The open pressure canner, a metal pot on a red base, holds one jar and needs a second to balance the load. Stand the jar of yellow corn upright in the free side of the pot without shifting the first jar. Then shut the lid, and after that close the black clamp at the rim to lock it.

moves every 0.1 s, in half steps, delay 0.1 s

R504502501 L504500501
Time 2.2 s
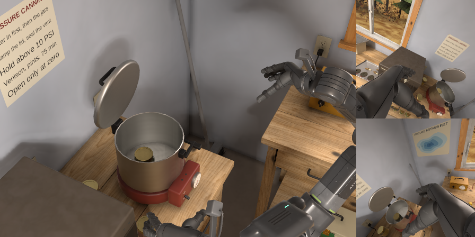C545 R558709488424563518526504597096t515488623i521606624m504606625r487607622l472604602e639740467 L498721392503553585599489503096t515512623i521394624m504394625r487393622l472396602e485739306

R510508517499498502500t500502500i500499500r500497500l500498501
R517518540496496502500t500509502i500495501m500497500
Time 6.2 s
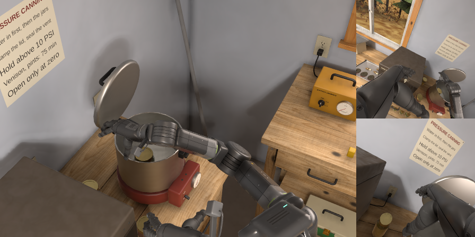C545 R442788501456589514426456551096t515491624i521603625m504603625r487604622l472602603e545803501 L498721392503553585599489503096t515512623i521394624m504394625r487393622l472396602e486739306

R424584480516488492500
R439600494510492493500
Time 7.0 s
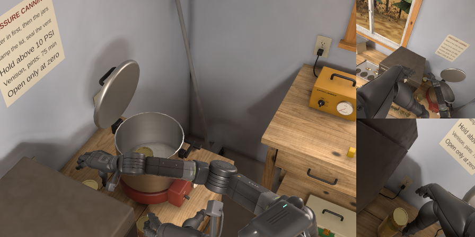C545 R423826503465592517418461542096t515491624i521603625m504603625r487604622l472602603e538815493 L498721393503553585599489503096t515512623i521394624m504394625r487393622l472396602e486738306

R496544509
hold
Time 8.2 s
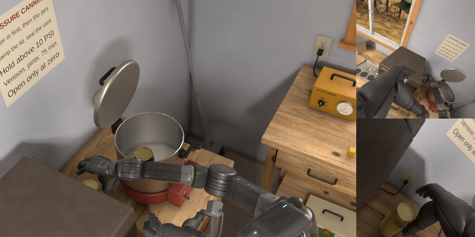C545 R422834504467593517418462542096t515491624i521603625m504603625r487604622l472602603e538819492 L498721392503553585599489503096t515512623i521394624m504394625r487393622l472396602e486739306

hold
R503504502498500499500
R493524510496500495500
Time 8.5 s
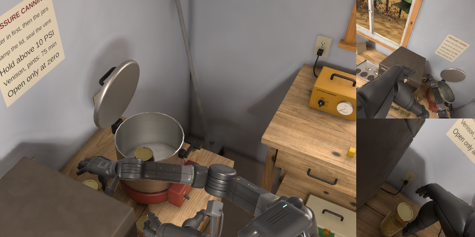C545 R422835505467593517417463542096t515491624i521603625m504603625r487604622l472602603e538819492 L498721392503553585599489503096t515512623i521394624m504394625r487393622l472396602e486739306

R482548514494500491500
R478570516494500491500
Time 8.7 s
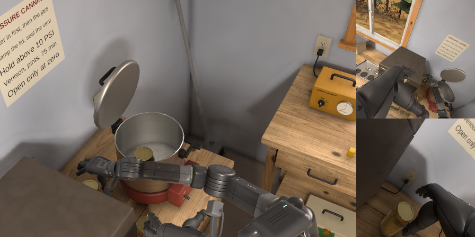C545 R420839506470594515416466543096t515491624i521603625m504603625r487604622l472602603e535818490 L499721392503553585599489503096t515512623i521394624m504394625r487393622l472396602e486739306

R482578514496500492500
R491570508496500495500
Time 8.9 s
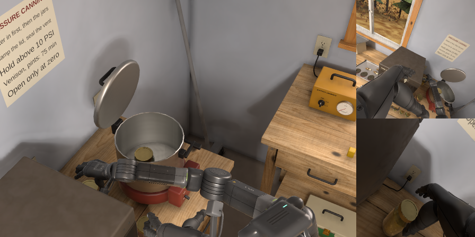C545 R417847507473595514415470543096t515491624i521603625m504603625r487604622l472602603e532819486 L498721392503553585599489503096t515512623i521394624m504394625r487393622l472396602e486739306

R498554503
R503528502
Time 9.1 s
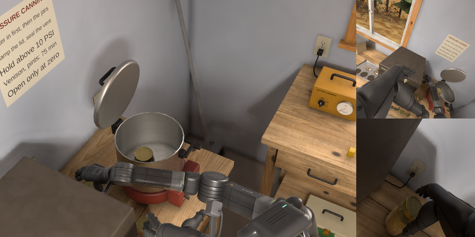C545 R416853508474596513415471544096t515491624i521603625m504603625r487604622l472602603e531820484 L498721392503553585599489503096t515512623i521394624m504394625r487393622l472396602e486739306

hold
hold
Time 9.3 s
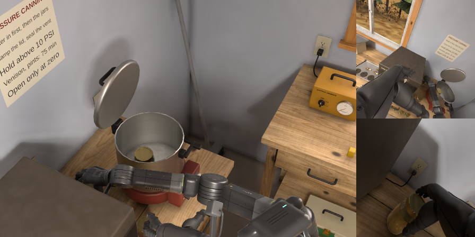C545 R416854508474596513415471544096t515491624i521603625m504603625r487604622l472602603e531821484 L499721392503553585599489503096t515512623i521394624m504394625r487393622l472396602e486739306

hold
Rt500501500i500499500l500502499
Rt500506500i500495500m500495500r500495500l500499501
Rt500506500i500494500
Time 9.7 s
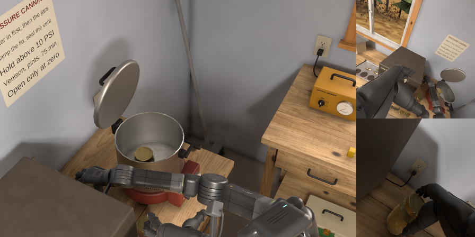C545 R416854508474596513415471544095t515492624i521602625m504603625r487603622l472604603e531821484 L498721392503553585599489503096t515512623i521394624m504394625r487393622l472396602e486739306

Rt500506500i500495500m500495500r500495500
Rt500506500i500495500m500495500r500495500l500497502
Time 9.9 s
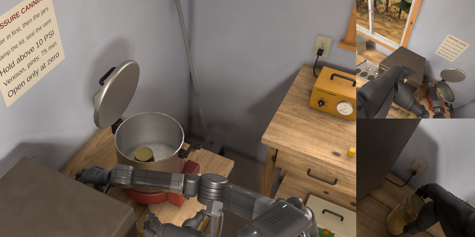C545 R416854508474596513415471544086t515497624i521597625m504598625r488599622l472602604e531821484 L498721392503553585599489503096t515512623i521394624m504394625r487393622l472396602e486739306

Rt500506500i500499500m500495500r500495500l500496502
Rt500507500m500495500r500495500
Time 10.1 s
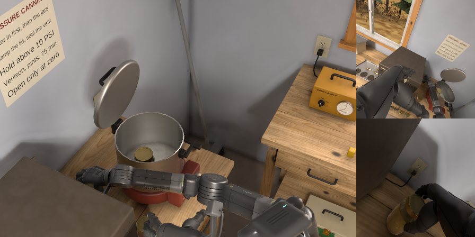C545 R416854508474596513415471544080t515500624i521596625m504595625r488596622l472600605e531821484 L498721392503553585599489503096t515512623i521394624m504394625r487393622l472396602e486739306

Rt500503500i500498500m500499500r500494500l501497502
Rt500516500i500489501m500496500l501493503
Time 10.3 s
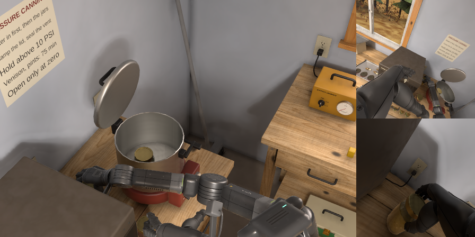C545 R416854508474596513415471544079t515502624i521597625m504595625r488594622l472598606e531821484 L498721393503553585599489503096t515512623i521394624m504394625r487393622l472396602e486739306

Rt501530498i499481501m500491500
Rt502538496i499477501m500488500
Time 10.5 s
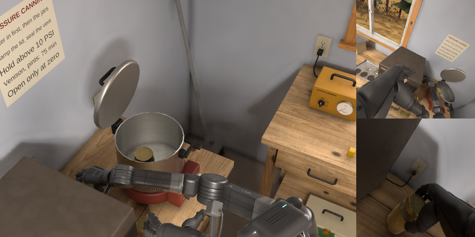C545 R416854508474596513415471544077t515503624i521596625m504595625r488590622l473593608e531821484 L498721392503553585599489503096t515512623i521394624m504394625r487393622l472396602e486739306

R508484499t502537495
R511460498t502537494i499476500m500486499r500498500l500498501
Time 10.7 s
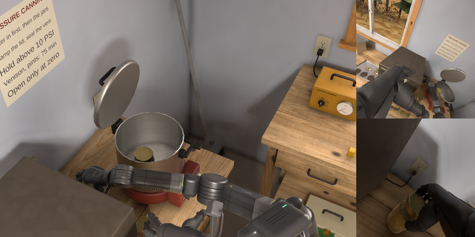C545 R416854508474596513415471544075t515505625i521595625m504595625r488589622l473591609e531821484 L498721392503553585599489503096t515512623i521394624m504394625r487393622l472396602e486739306

R520426497t502538494m500487499
R530392493500502503500i500479500e501456516
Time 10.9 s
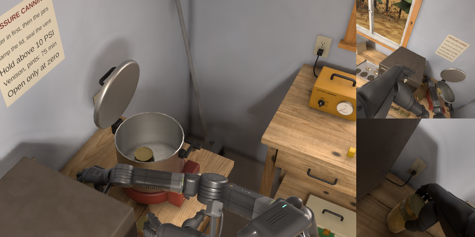C545 R417851508475596513415472544074t515504625i521593625m504593625r488588622l473590609e532819486 L498721393503553585599489503096t515512623i521394624m504394625r487393622l472396602e486739306

R547380491
R558380489500504500500
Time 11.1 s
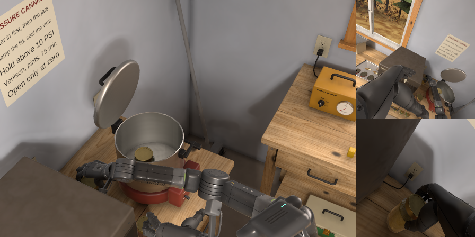C545 R420840507474596513415471545074t515504625i521593625m504593625r488588622l473589609e535815490 L498721393503553585599489503096t515512623i521394624m504394625r487393622l472396602e486738306

R561388489498504499500
R560390490498506499500
